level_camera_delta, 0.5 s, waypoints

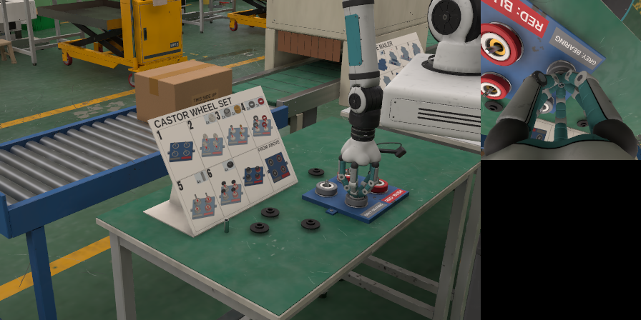R 314 670 1377, 0 100 0, -90 0 -44, 7, tips 0 -11 146, 11 -3 146, 7 10 146, -7 9 147, -10 -3 147. Base. Camera 722, 0 39 92, 100 -1 0

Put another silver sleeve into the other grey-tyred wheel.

R500500500500500500504t500498500i502499501m501502501r498502500l498499500 B500500500
